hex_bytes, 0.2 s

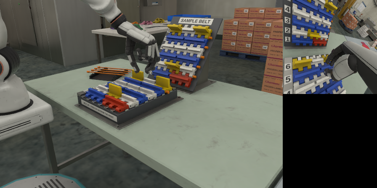R -5 268 950, 0 100 0, 100 0 2, 21, tips 22 46 176, 34 88 178, 9 88 178, -14 57 94, -30 55 85. Base. Camera 402, -1 37 93, 100 3 0

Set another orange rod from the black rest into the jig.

8C772D82980681B97BD98800800800800800800800800800800800800800800800800800800
